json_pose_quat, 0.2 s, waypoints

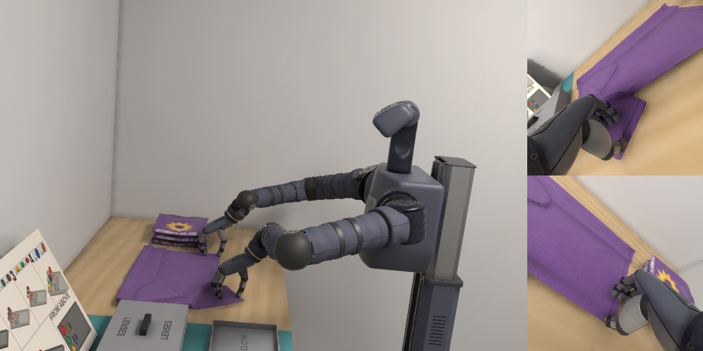R 589 -268 816, 0 0 -100, 100 2 0, 32, tips 15 23 124, 21 70 125, 4 70 125, -12 71 122, -27 73 109. L 506 63 816, 0 0 -100, -100 -2 0, 33, tips 15 -22 124, 21 -70 126, 4 -71 125, -13 -71 122, -27 -73 110. Base. Camera 464 1725 1536, -1 -98 -21, -100 -1 9
{"right": {"position": [0.589, -0.268, 0.816], "rotation": [0.002, 0.700, 0.714, 0.001], "gripper": 0.032, "thumb": [0.015, 0.023, 0.124], "index": [0.021, 0.070, 0.125], "middle": [0.004, 0.070, 0.125], "ring": [-0.012, 0.071, 0.122], "little": [-0.027, 0.073, 0.109]}, "left": {"position": [0.506, 0.063, 0.816], "rotation": [0.000, -0.715, 0.699, -0.003], "gripper": 0.033, "thumb": [0.015, -0.022, 0.124], "index": [0.021, -0.070, 0.126], "middle": [0.004, -0.071, 0.125], "ring": [-0.013, -0.071, 0.122], "little": [-0.027, -0.073, 0.110]}, "base": [0.000, 0.000, 0.000]}

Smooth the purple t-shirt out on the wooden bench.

{"right": {"position": [0.590, -0.268, 0.812], "rotation": [0.001, 0.700, 0.715, -0.001], "gripper": 0.027, "thumb": [0.015, 0.027, 0.124], "index": [0.021, 0.064, 0.126], "middle": [0.004, 0.066, 0.125], "ring": [-0.012, 0.065, 0.122], "little": [-0.027, 0.068, 0.109]}, "left": {"position": [0.506, 0.063, 0.813], "rotation": [-0.001, -0.714, 0.700, 0.000], "gripper": 0.028, "thumb": [0.015, -0.027, 0.124], "index": [0.021, -0.064, 0.126], "middle": [0.004, -0.066, 0.125], "ring": [-0.013, -0.065, 0.122], "little": [-0.027, -0.069, 0.110]}, "base": [0.000, 0.000, -0.001]}
